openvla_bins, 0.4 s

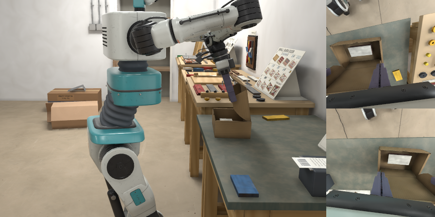R 284 -40 1378, 32 93 18, 16 -24 96, 2. L 306 -87 1569, 33 92 20, 6 -23 97, 2. Base. Camera 1225, 0 -97 -23

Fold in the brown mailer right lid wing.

110 147 134 121 141 71 1 110 147 135 121 141 71 0 128 128 128
